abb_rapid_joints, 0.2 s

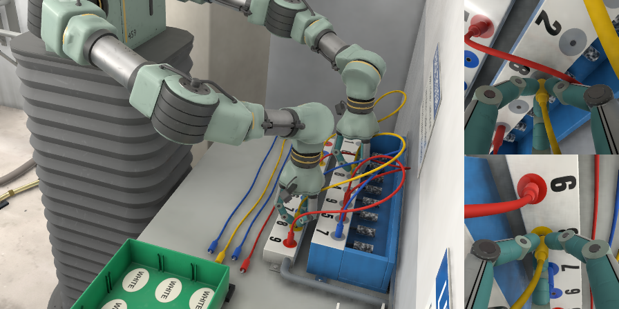R joints 76 25 -99 79 -126 87 70, 553 -147 60, 0 0 -100, -77 64 0, 8, tips 0 -11 145, 10 6 145, -12 5 145. L joints 80 2 -95 45 -122 90 83, 645 30 114, 8 -2 -100, 41 91 1, 8, tips 0 12 146, 10 -6 145, -10 -7 145. Torso joints 464. Base. Camera 675 -996 730, -27 81 -52, 94 33 4
T_ROB_R: MoveAbsJ [76.2,25.5,-98.6,78.5,-125.7,87.2,70.1], vmax, fine, tool0;
T_ROB_R: g_MoveTo 8.0;
T_ROB_R: Set_thumb [0.0,-10.7,145.0];
T_ROB_R: Set_index [10.5,6.3,145.2];
T_ROB_R: Set_middle [-11.9,5.3,145.2];
T_ROB_L: MoveAbsJ [80.3,2.3,-94.6,44.8,-122.2,89.5,82.9], vmax, fine, tool0;
T_ROB_L: g_MoveTo 7.9;
T_ROB_L: Set_thumb [0.0,12.3,145.7];
T_ROB_L: Set_index [9.8,-5.8,145.2];
T_ROB_L: Set_middle [-10.2,-6.5,145.4];
Set_torso [464.0];
Set_base [0.0,0.0,0.0];

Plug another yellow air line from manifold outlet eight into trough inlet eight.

T_ROB_R: MoveAbsJ [74.9,24.9,-98.6,77.0,-125.9,86.1,69.8], vmax, fine, tool0;
T_ROB_R: g_MoveTo 0.0;
T_ROB_R: Set_thumb [0.0,4.3,136.0];
T_ROB_R: Set_index [-10.5,-5.7,131.2];
T_ROB_R: Set_middle [9.1,-5.7,131.2];
T_ROB_L: MoveAbsJ [78.9,1.9,-94.3,43.6,-122.4,87.9,82.9], vmax, fine, tool0;
T_ROB_L: g_MoveTo 4.3;
T_ROB_L: Set_thumb [0.0,-5.7,134.7];
T_ROB_L: Set_index [-12.2,7.2,129.2];
T_ROB_L: Set_middle [11.8,7.5,129.4];
Set_base [0.0,-0.1,0.0];
